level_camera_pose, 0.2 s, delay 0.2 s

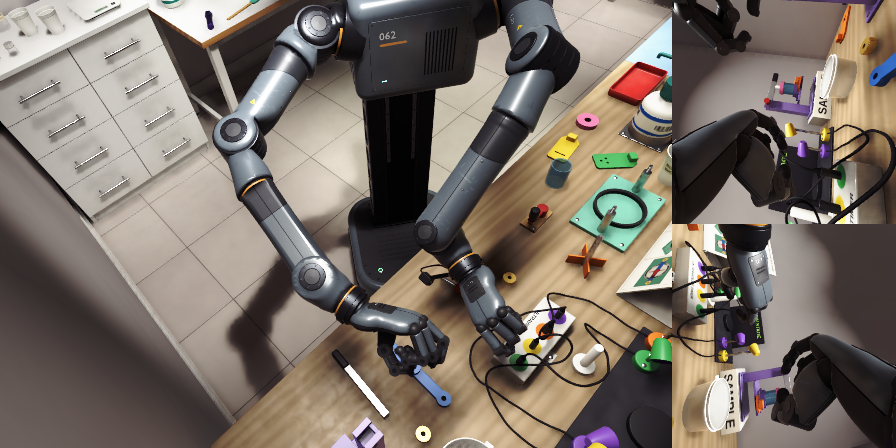R 54 706 226, 31 56 -76, 89 -46 3, 10, tips 17 28 107, 26 65 109, 6 44 75, -13 40 67. L 230 787 304, 70 57 -42, 15 46 88, 10, tips 17 -28 107, 26 -66 109, 6 -44 75, -13 -40 67. Base. Camera 911, -9 80 59, 99 12 0
R513677306531556424589454503010t500500500i500500500m500500500r500500500 L558697326570557458515546588010t500500500i500500500m500500500r500500500 B500500500

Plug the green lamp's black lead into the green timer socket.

Rm500500501 L549683342570557458515545588011
